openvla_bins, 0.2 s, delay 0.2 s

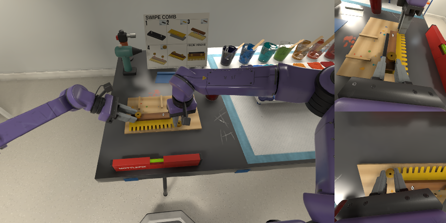R 47 40 646, -2 61 79, -97 19 -17, 23. L -137 18 650, 82 30 49, 8 79 -61, 27. Base. Head -5 52. Camera 566, 0 -62 -79

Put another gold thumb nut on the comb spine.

127 115 113 128 128 128 3 128 128 128 128 128 128 0 128 128 128 128 128
